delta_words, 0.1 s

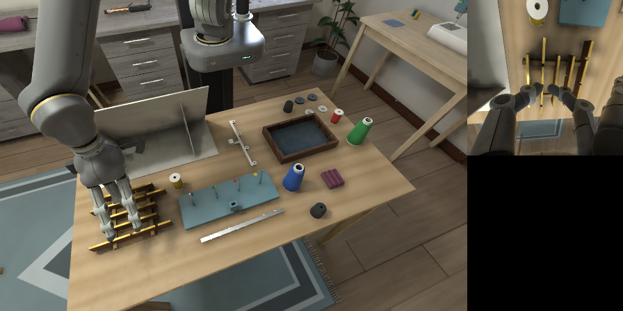R -301 532 259, 4 99 -10, 34 -11 -93, 9, tips 0 -17 176, 30 125 157, 0 15 178, -30 125 157. Camera 1418, 0 81 58, 100 0 0

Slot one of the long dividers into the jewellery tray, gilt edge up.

R down 18 close 1t500499499i500500500m500500500r500500500
